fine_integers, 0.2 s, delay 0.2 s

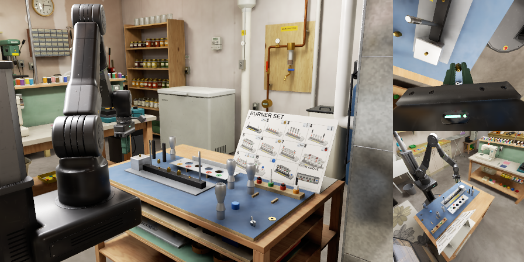R 426 319 127, 0 0 -100, -87 -50 0, 14. Base. Camera -365 -853 524, 71 67 -22, 68 -73 -2
42633,31924,12699,27193,-15730,-85,1352,0,0,0

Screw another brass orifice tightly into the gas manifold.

47065,26565,18821,28726,-12588,5,976,0,1,0
